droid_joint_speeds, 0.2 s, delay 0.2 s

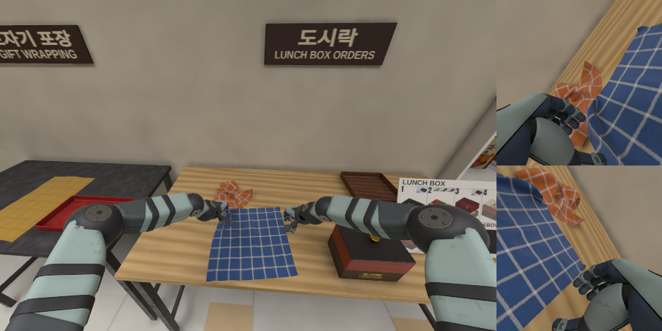R joints 108 22 42 82 25 5 -43, 627 -132 86, 1 1 -100, 95 31 1, 45, tips 12 10 104, 17 68 105, 4 68 105, -11 68 102. L joints 99 26 56 79 31 18 -46, 655 146 81, 12 -2 -99, -98 13 -12, 45, tips 12 -10 105, 18 -68 105, 3 -69 105, -10 -68 102. Torso joints 743. Base. Camera 145 6 695, 83 5 -56, 7 -100 0

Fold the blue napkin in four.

[0.00, 0.00, 0.00, -0.01, 0.00, -0.01, 0.00, 0.44, 0.000, 0.000, 0.000, 0.000, 0.000, 0.000, 0.000, 0.000, 0.000, 0.000, 0.000, 0.000, 0.15, 0.24, -0.04, 0.45, 0.28, 0.03, 0.28, 0.44, 0.000, 0.000, 0.000, 0.000, 0.000, 0.000, 0.000, 0.000, 0.000, 0.000, 0.000, 0.000, 0.000, 0.000, 0.000, 0.00]
